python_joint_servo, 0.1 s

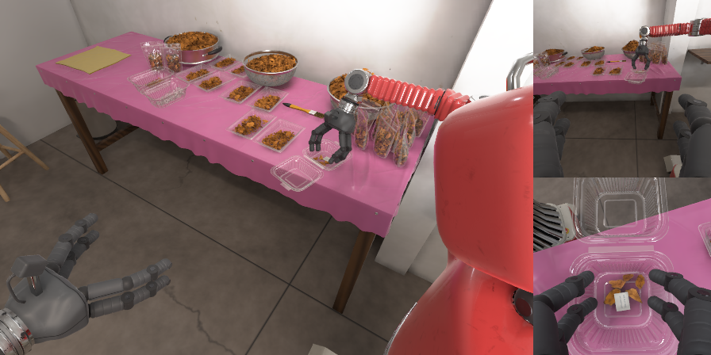R joints 23 83 -14 86 109 -82 13, 462 -532 788, 13 43 -89, 96 -29 0, 64, tips 18 -40 147, 18 40 147, -18 40 147, -18 -40 146. L joints 53 38 -17 106 -70 76 -134, 533 116 1008, 9 -96 -27, -99 -6 -11, 126, tips 18 74 147, 18 -74 147, -18 -74 147, -18 74 147. Torso joints 288. Camera 209 220 1414, 39 -61 -69, -84 -54 0
right.servo_j([0.393, 1.443, -0.236, 1.507, 1.904, -1.432, 0.222])
right.gripper.move(0.064)
right.move_thumb(0.018, -0.040, 0.147)
right.move_index(0.018, 0.040, 0.147)
right.move_middle(-0.018, 0.040, 0.147)
right.move_ring(-0.018, -0.040, 0.146)
left.servo_j([0.931, 0.660, -0.292, 1.848, -1.223, 1.326, -2.347])
left.gripper.move(0.126)
left.move_thumb(0.018, 0.074, 0.147)
left.move_index(0.018, -0.074, 0.147)
left.move_middle(-0.018, -0.074, 0.147)
left.move_ring(-0.018, 0.074, 0.147)
torso.move(0.288)

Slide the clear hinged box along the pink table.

right.servo_j([0.251, 1.676, -0.355, 1.605, 2.155, -1.118, 0.272])
right.move_index(0.018, 0.039, 0.147)
right.move_middle(-0.018, 0.043, 0.147)
right.move_ring(-0.018, -0.044, 0.147)
left.servo_j([0.933, 0.660, -0.293, 1.849, -1.224, 1.326, -2.344])
